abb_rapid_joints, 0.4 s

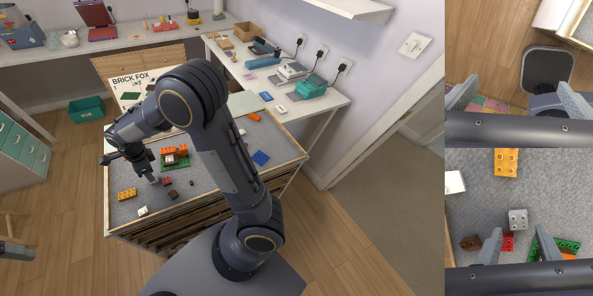R joints -36 41 -18 96 -9 53 -53, 460 -52 76, 0 0 -100, 99 -16 0, 45. L joints -1 -6 0 109 -20 79 5, 328 291 234, 0 0 -100, 0 -100 0, 110. Torso joints 534. Base. Head -40 52. Camera 29 -48 660, 47 -40 -79, -65 -76 0
T_ROB_R: MoveAbsJ [-36.1,40.8,-17.8,95.9,-8.9,52.6,-53.2], vmax, fine, tool0;
T_ROB_R: g_MoveTo 45.3;
T_ROB_L: MoveAbsJ [-0.9,-6.4,-0.2,108.9,-20.5,78.5,5.0], vmax, fine, tool0;
T_ROB_L: g_MoveTo 110.0;
Set_torso [533.7];
Set_base [0.0,0.0,0.0];
Set_head [-40.4,52.2];

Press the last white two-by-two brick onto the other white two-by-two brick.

T_ROB_R: MoveAbsJ [-35.3,42.5,-17.7,96.8,-8.8,49.5,-52.7], vmax, fine, tool0;
Set_base [0.0,-0.1,0.0];
